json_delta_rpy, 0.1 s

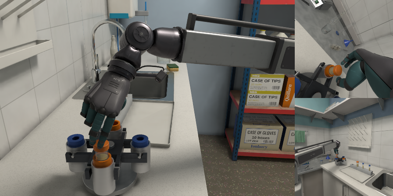R 803 329 184, 36 -5 -93, 14 99 0, 40, tips 15 20 122, 24 75 123, 6 75 123, -8 31 77, -18 32 69. Base. Camera 691 819 465, 2 -93 -37, -100 -2 0

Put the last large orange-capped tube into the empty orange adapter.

{"arm": {"position": {"x": 1.3, "y": -18.3, "z": 5.3}, "rotation": {"roll": -0.1, "pitch": 0.1, "yaw": -1.0}, "grip": 0.46, "index": {"index_x": 0.0, "index_y": 1.0, "index_z": 0.0}, "middle": {"middle_x": 0.0, "middle_y": 1.0, "middle_z": 0.0}, "ring": {"ring_x": 0.5, "ring_y": 1.4, "ring_z": 1.2}}}
